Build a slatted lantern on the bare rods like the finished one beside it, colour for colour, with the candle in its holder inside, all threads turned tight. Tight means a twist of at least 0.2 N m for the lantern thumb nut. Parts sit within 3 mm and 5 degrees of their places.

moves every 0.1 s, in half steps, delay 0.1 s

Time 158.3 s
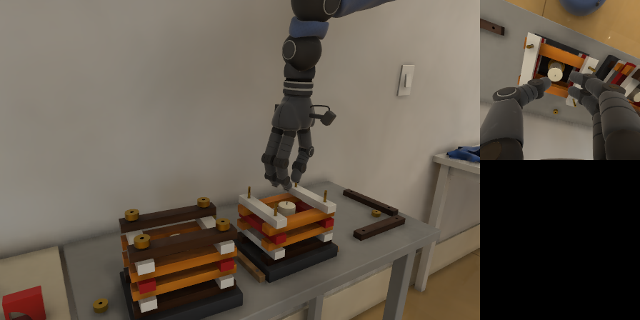C518 R533565424498600498437497422032t500472677i515526678m485527678e626444464

R601496545504446497500e612516506
R600500542504446497500e613522504
R598512541502448496500e609530502
R593526539502450496500
R585548537503454499500
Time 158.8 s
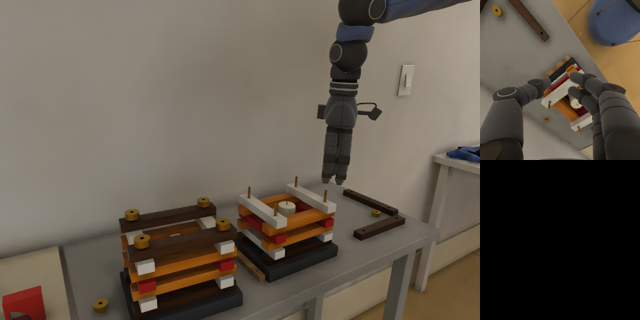C518 R560567436499600498483498402032t500472677i515526678m485527678e657449465

R578564536503458499500
R577572533504460497500e575556498
R574570531503460499500
R574570531503460499500
R576570532503460499500
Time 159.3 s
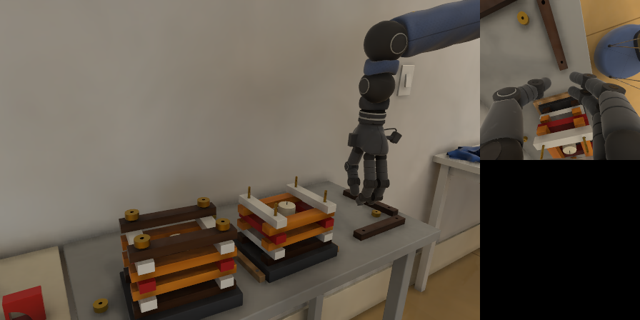C518 R581585446500600499522499403032t500472677i515526678m485527678e680464464

R574568531503462499500
R567562528503464499500
R550546521503472499500
R532528512503482499500e540538487
R516510504
